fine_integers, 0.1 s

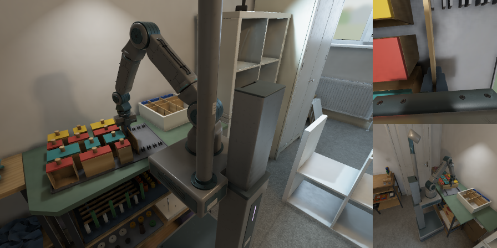R 518 136 68, 0 0 -100, -16 -99 0, 5. Base. Camera -382 501 617, 65 -59 -48, -68 -74 -2
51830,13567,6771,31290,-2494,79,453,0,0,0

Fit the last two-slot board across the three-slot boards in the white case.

51856,13589,8717,31302,-2482,100,0,1,0,0
